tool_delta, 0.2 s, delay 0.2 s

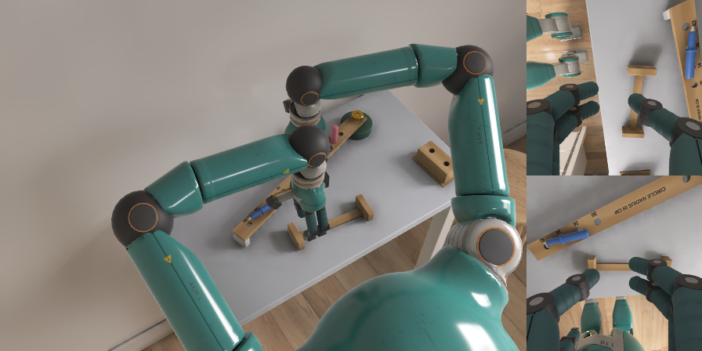R 43 962 743, 0 100 0, 89 0 46, 31, tips 0 -24 145, 12 23 147, -12 23 146. L 42 968 604, 0 100 -1, -40 1 92, 30, tips 0 23 145, 12 -24 146, -12 -24 146. Base. Camera 1138, -4 80 60, 100 5 0

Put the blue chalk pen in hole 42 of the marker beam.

R487583499500499516499t500500500i500500500m500500500 L502530505499499560502t500502501i500501500m500499501 B500500500
